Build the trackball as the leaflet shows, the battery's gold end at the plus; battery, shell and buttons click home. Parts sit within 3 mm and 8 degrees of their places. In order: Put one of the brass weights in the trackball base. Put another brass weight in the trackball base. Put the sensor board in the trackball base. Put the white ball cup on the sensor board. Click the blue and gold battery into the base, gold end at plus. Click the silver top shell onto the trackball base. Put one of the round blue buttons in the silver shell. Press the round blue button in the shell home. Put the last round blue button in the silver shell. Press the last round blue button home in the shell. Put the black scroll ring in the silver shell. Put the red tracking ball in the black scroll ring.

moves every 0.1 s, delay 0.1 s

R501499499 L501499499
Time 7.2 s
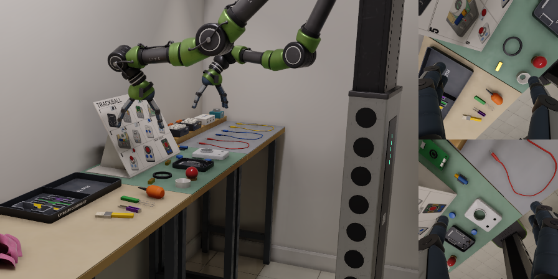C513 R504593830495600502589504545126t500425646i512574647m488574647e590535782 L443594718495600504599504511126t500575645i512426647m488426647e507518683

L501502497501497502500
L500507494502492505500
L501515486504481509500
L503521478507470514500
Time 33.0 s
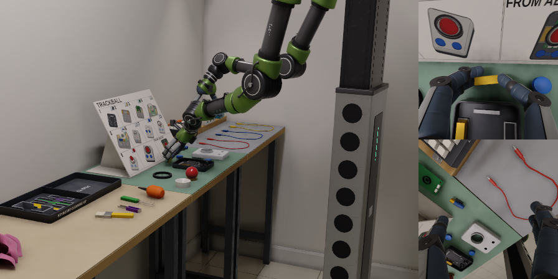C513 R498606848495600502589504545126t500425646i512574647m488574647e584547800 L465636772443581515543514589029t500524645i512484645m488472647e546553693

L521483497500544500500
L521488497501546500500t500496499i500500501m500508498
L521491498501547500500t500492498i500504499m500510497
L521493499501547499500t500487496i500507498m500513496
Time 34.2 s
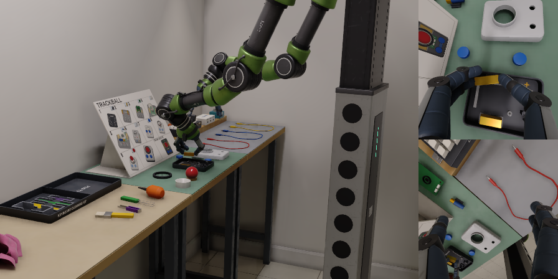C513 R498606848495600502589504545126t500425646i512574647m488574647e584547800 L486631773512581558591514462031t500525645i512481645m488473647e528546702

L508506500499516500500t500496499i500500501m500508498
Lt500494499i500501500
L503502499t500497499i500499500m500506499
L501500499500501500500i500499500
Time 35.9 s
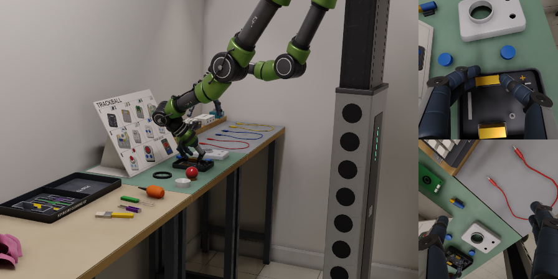C513 R498606848495600502589504545126t500425646i512574647m488574647e584547800 L489636772522578558585514449032t500526645i512480646m488474647e520541707

Lt500501500i500499500m500498500
Lt500503500i500497500m500498500
Lt500504500i500496500m500496500
Lt500504500i500492500m500496500
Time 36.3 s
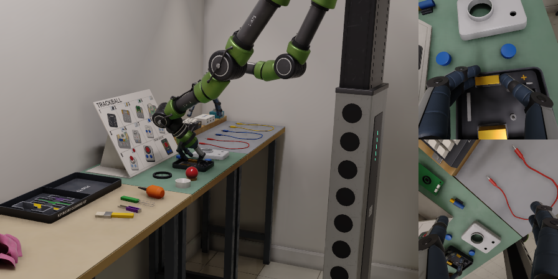C513 R498606848495600502589504545126t500425646i512574647m488574647e584547800 L489638772522578558585514449036t500528645i512478646m488471647e518540708

Lm500499500
Li500495501
Li500497501
Lm500501499
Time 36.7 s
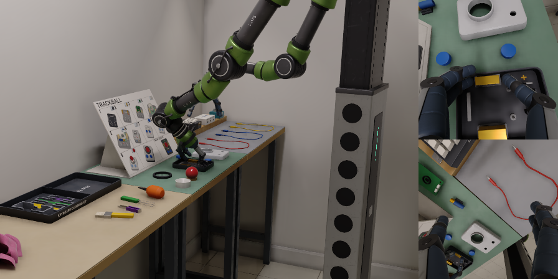C513 R498606848495600502589504545126t500425646i512574647m488574647e584547800 L489638772522578558585514449044t500531645i512470647m488470646e518540708

Li500499500
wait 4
L501498498
hold
hold
hold
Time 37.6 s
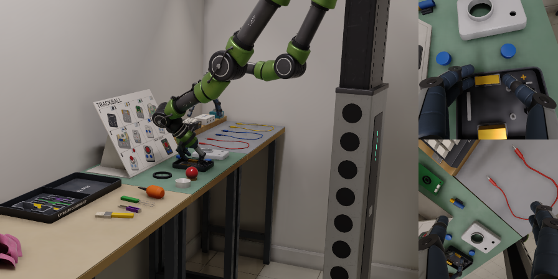C513 R498606848495600502589504545126t500425646i512574647m488574647e584547800 L489637772522578558585514449044t500531645i512470647m488470646e519540708

hold
L501491499
L500482498500499500500
L493470491500496500500
L483462482500491500500
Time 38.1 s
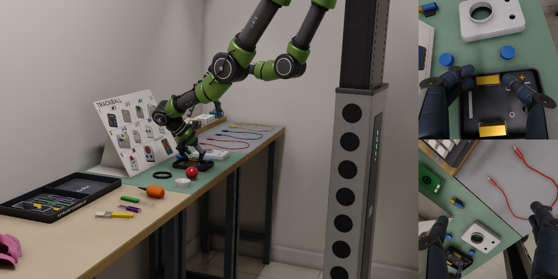C513 R498606848495600502589504545126t500425646i512574647m488574647e584547800 L488634772522578558585514449044t500531645i512470647m488470646e521542707

L472462469500485500500
L463467457499480500500
L458475449499477500500
L457481444499476500500
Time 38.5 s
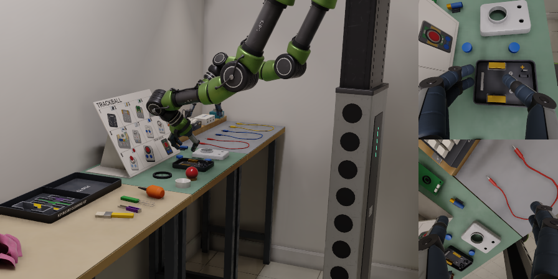C513 R498606848495600502589504545126t500425646i512574647m488574647e584547800 L479623762512579560592514463044t500531645i512470647m488470646e528547697

L460485441499475500500
L463487438499474500500
L467489435499474499500
L470491434499474499500
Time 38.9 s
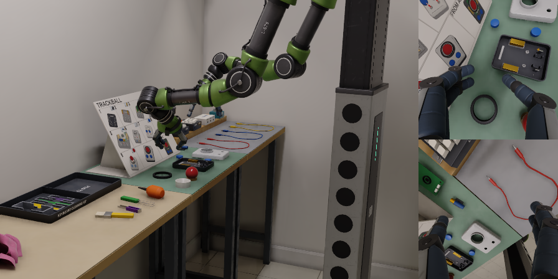C513 R498606848495600502589504545126t500425646i512574647m488574647e584547800 L465618740493580560599513494044t500531645i512470647m488470646e532551686

L474492432499474499500
L477493431499473499500
L482493430500473499500
L486494429500473499500
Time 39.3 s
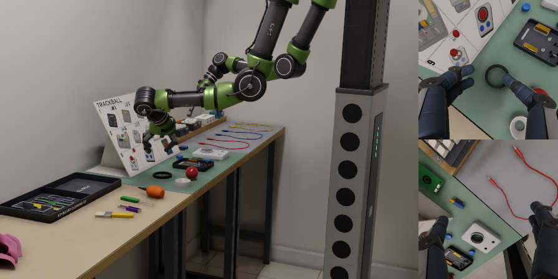C513 R498606848495600502589504545126t500425646i512574647m488574647e584547800 L457616718477580555597512523044t500531645i512470647m488470646e537552679

L491494428500473499500
L495494427500472499500
L500495427500472499500
R501498500 L503495427500472499500
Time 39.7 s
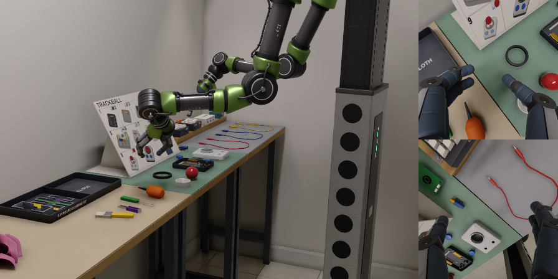C513 R498606848495600502589504545126t500425646i512574647m488574647e584547800 L454614698464580548587510547044t500531645i512470647m488470646e542554676

R499491501 L508495428500472499500
R497481502499500500500 L512495428500472498500
R493461503 L517495429500471498500
R490442504498500500500 L521495430501471498500
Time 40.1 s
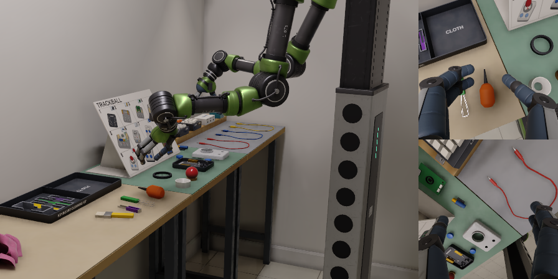C513 R497601849495600501589504545126t500425646i512574647m488574647e583547801 L457613671452581534566508575044t500531645i512470647m488470646e551555674

R490426504498500500500 L526496432501470499500
R493416503498500499500 L530496434501470499500
R498411501498500498500 L535496436502470499500
R503409499499500497500 L539497438502469498500
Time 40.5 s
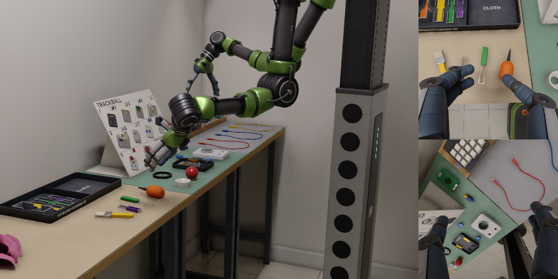C513 R494580850495600500589505545126t500425646i512574647m488574647e579544804 L465611652445581520542506590044t500531645i512470647m488470646e557555675

R508413497499501497500 L543498441502469498500
R511419496500502496500 L546500444502468499500
R512436496 L549503449503469499500
R510454496 L548506455503471500500
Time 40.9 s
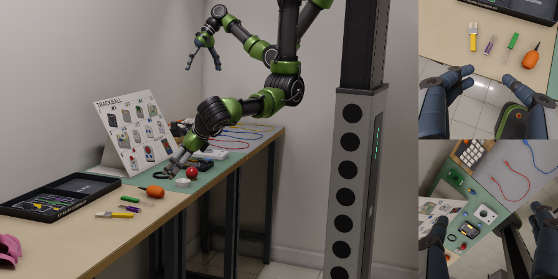C513 R496552849498600499590502544126t500425646i512574647m488574647e572539809 L478611633442582503509503600044t500531645i512470647m488470646e562556680

R507474497500501498500 L540510465502476500500
L531513476501482500500
L520514485501488499500
L512512493
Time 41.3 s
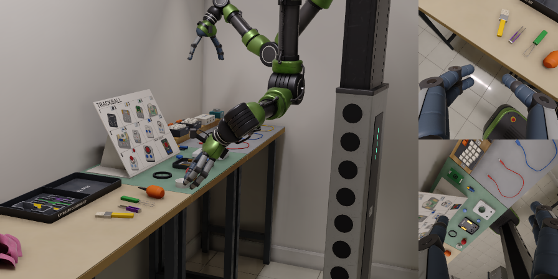C513 R498544848500600500590500543126t500425646i512574647m488574647e569537811 L491614622443582490484500599044t500531645i512470647m488470646e565555685

L506508496
hold
hold
hold
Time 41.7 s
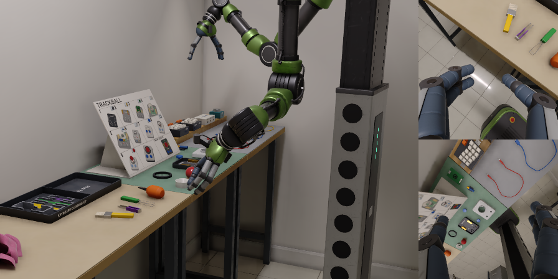C513 R498543848500600500590500543126t500425646i512574647m488574647e569536811 L493617621444582489480500598044t500531645i512470647m488470646e565555686

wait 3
R502499499 L500500501
hold
hold
R502499500
hold
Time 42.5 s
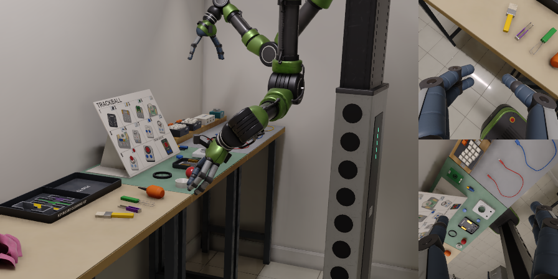C513 R498543848500600500590500543126t500425646i512574647m488574647e569537811 L493617621444582489480500598044t500531645i512470647m488470646e565555686

hold
R501500499 L501501500
R501503499e500504500 L501504500e500504501
R501509499e500510500 L501509499e500509501
R501515500e500516500 L501515499e500516501
R501521500e500522500 L501521499e500522501
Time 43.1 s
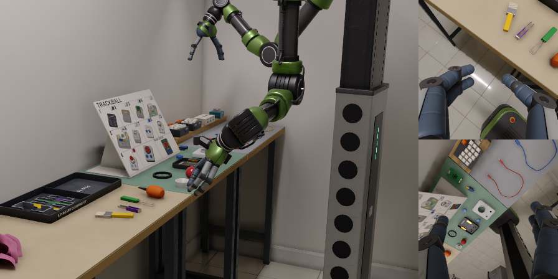C513 R498544848500600500590500543126t500425646i512574647m488574647e569538811 L493618621444582489480500598044t500531645i512470647m488470646e565556686

R501526500e500526500 L501527500e500526500
R501531500e501529499 L501532500e500528500
R501533499e502530498 L500533500e500528500
R502532499e502530498 L500531499e500528500
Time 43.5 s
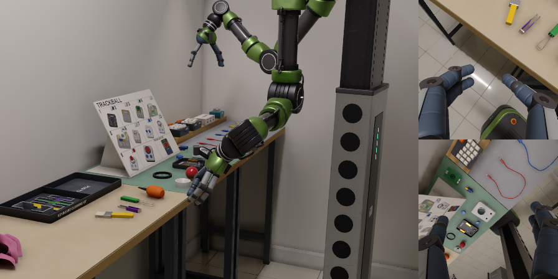C513 R498553848500600500590500543126t500425646i512574647m488574647e570545811 L493626621444582489480500598044t500531645i512470647m488470646e565564686

R502529499e501529499 L501529499e500528500
R501528500e500528500 L501528500e500528501
R501526500e499528500 L501527500e501528501
R501527500e499528500 L501528500e501528501
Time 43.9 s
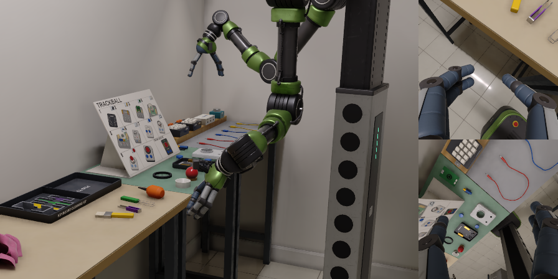C513 R498563848500600500590500543126t500425646i512574647m488574647e570555811 L493636621444582488480500598044t500531645i512470647m488470646e565573686

R501528500e500528500 L501528500e500528501
R501527500e500528500 L501528500e500528501
R501526499e500528500 L501527500e501528501
R501527499e500528500 L501527500e500528501
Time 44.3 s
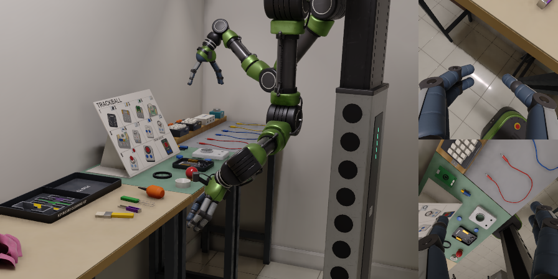C513 R498573848500600500590500543126t500425646i512574647m488574647e570566811 L493647621444582488480500598044t500531645i512470647m488470646e565584686

R501526499e500528500 L501526499e500528501
R501528500e500528500 L501527499e500528500
R501528500e500528500 L500528499e500528500
R501528500e500528500 L500529500e500528500
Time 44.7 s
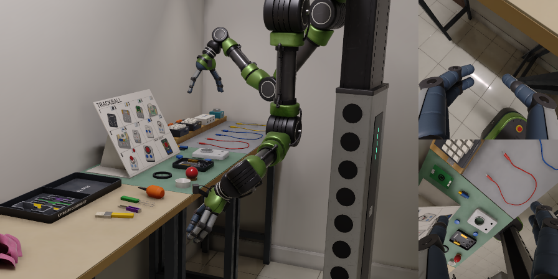C513 R498581848500600500590500543126t500425646i512574647m488574647e570573811 L493654621444582489480500598044t500531645i512470647m488470646e565591686

R501527500e500528500 L500528500e500528501
R501527499e500528500 L501527500e501528501
R501527499e500528500 L501527500e501528501
R501527499e500528500 L501527500e501528501
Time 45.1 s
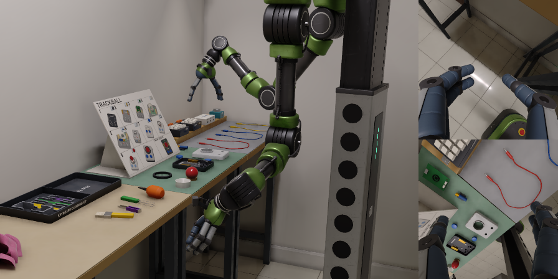C513 R498590848500600500590500543126t500425646i512574647m488574647e570582811 L493663621444582488480500598044t500531645i512470647m488470646e565600686

R501527500e500528500 L501527500e500528501
R501526500e500528500 L501527499e500528501
R501525500e499527501 L501526499e501528501
R501523500e498526501 L501523499e501528501
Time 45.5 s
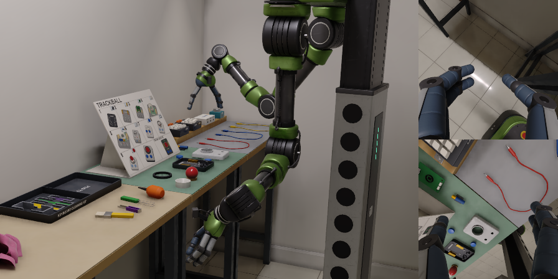C513 R498599848500600500590500543126t500425646i512574647m488574647e570591811 L493672621444582489480500598044t500531645i512470647m488470646e565609686

R501518500e498523502 L500518500e501525502
R501512500e498516501 L500512500e501517502
hold
L501503500
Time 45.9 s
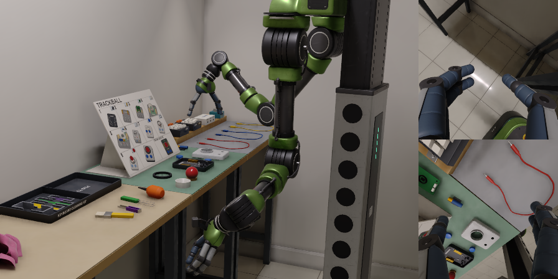C513 R498605848500600500590500543126t500425646i512574647m488574647e569598811 L493679621444582488480500598044t500531645i512470647m488470646e565617686

hold
hold
hold
hold
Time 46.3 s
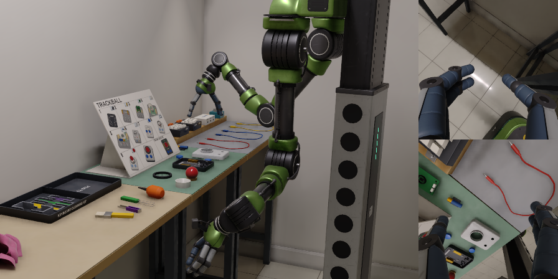C513 R498606848500600500590500543126t500425646i512574647m488574647e569599811 L493680621444582489480500598044t500531645i512470647m488470646e565618686

hold
R501500499
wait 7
R496502499t500506500i500494500m500494500
R489505499t500512500i500488500m500488500
R476509498t500511500i500489500m500489500
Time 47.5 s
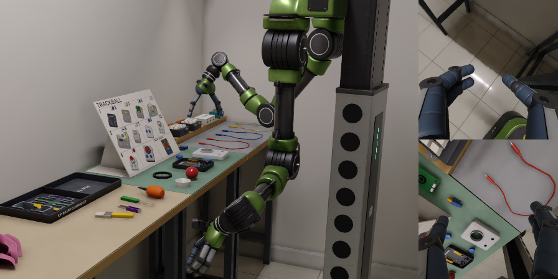C513 R498606848500600500590500543126t500427646i512572647m488572647e569599811 L493680621444582489480500598044t500531645i512470647m488470646e565618686

R464512497t500511499i500490499m500490499
R453514496t500511500i500489500m500489500
R446514494t500511500i500489500m500489500
R443513494501500501500t500512500i500488500m500488500
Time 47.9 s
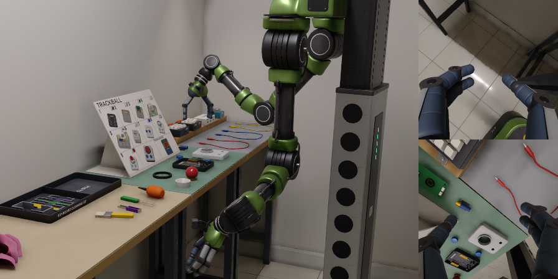C513 R486610847501600499590500543094t500444646i512555647m488555647e562594811 L493680621444582489480500598044t500531645i512470647m488470646e565618686

R441513494t500511497i500489497m500489497
R441515494t500511493i500489493m500489493
R442518495t500513486i500487486m500487486
R446525495t500512487i500488487m500488487
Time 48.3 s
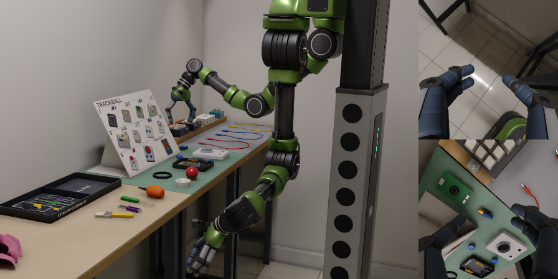C513 R469614845501600500590499543068t500457643i512542644m488542644e554588811 L493680621444582489480500598044t500531645i512470647m488470646e565618686

R452532495t500511491i500489491m500489491
R464538497t500511496i500490496m500490496
R475540497t500502498i500499499m500499499
R486535499t500511494i500492497m500492497
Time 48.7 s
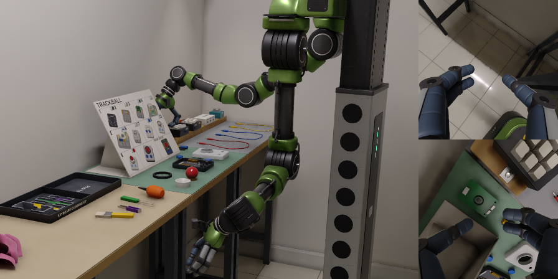C513 R452625843501600500590499543036t500473630i512526631m488526631e544576811 L493680621444582489480500598044t500531645i512470647m488470646e565618686

R493528499t500502499i500498499m500498499
R497519500t500511495i500491497m500491497
R500513499t500499503i500499502m500499502
R501507500t500505499i500496499m500496499
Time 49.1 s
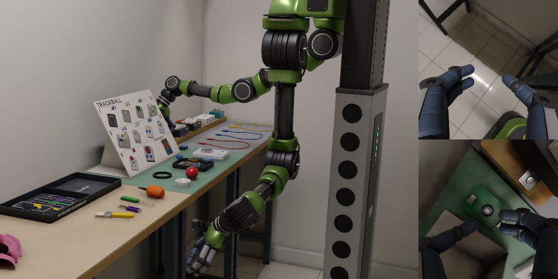C513 R449634843500600500590500543026t500479627i512522629m488522629e542574811 L493680621444582489480500598044t500531645i512470647m488470646e565618686

Rt500496503i500502502m500502502
Rt500497502
hold
hold
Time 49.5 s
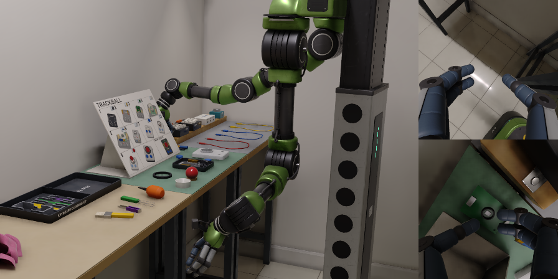C513 R449636843500600500590500543026t500478629i512521631m488521631e542574811 L493680621444582489480500598044t500531645i512470647m488470646e565618686

R501503499
R501507499
R501511499
R502512499
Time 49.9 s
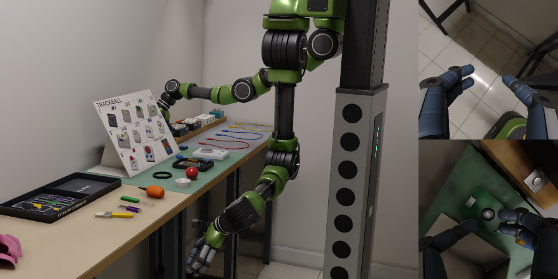C513 R449637843500600500590500543027t500477629i512522631m488522631e542573811 L493680621444582489480500598044t500531645i512470647m488470646e565618686

R502511499
R501508500t500504500i500496500m500496500
R501505500t500505500i500495500m500495500
R501502500t500505500i500495500m500495500
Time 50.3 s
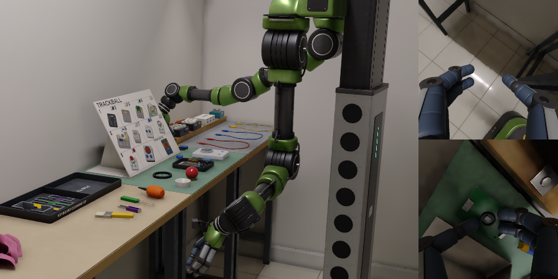C513 R449641843500600500590500543023t500479629i512520631m488520631e542573812 L493680621444582489480500598044t500531645i512470647m488470646e565618686

Rt500505500i500495500m500495500
Rt500505500i500495500m500495500
Rt500504500i500495500m500495500
Rt500502499i500497499m500497499
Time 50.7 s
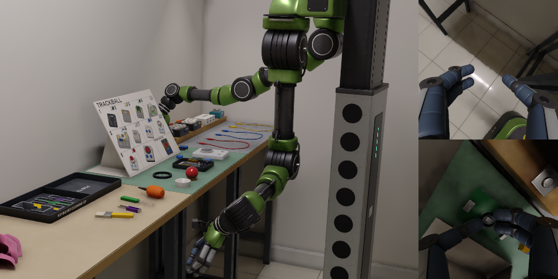C513 R449641843500600500590500543013t500485629i512515631m488515631e541572812 L493680621444582489480500598044t500531645i512470647m488470646e565618686

Rt500509494i500492495m500492495
Rt500516488i500487491m500487491
Rt500516488i500486491m500486491
Rt500517488i500484490m500484490
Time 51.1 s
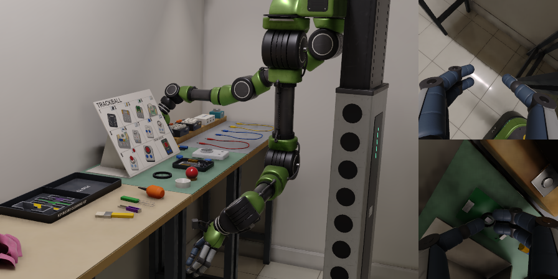C513 R449641843500600500590500543011t500486628i512515631m488515631e541572812 L493680621444582489480500598044t500531645i512470647m488470646e565618686

hold
R503495499
R507489499
R519480498
R533474496
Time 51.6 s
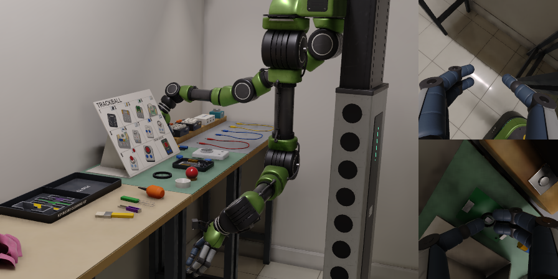C513 R450639843500600500590500543011t500486628i512514631m488515631e542574811 L493680621444582489480500598044t500531645i512470647m488470646e565618686

R548470494
R558468491
R564469486500501500500
R565473480
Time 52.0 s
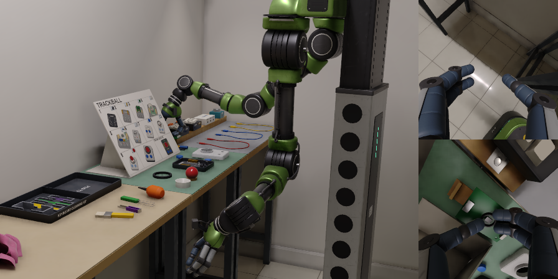C513 R466629840499600501590501543011t500486628i512514631m488515631e557592807 L493680621444582489480500598044t500531645i512470647m488470646e565618686

R559482467
R549491454499501499500
R534501441
R520507434499501499500
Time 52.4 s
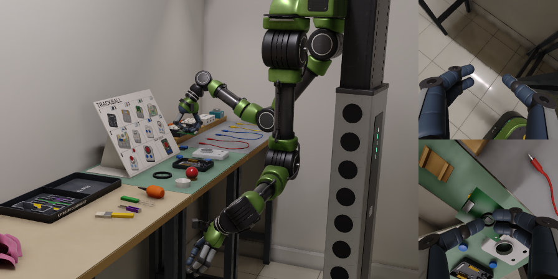C513 R482625831499600500591501542011t500486628i512514631m488515631e567602801 L493680621444582489480500598044t500531645i512470647m488470646e565618686

R509510429
R503511428t500517490
R500512428
R498511428500501500500
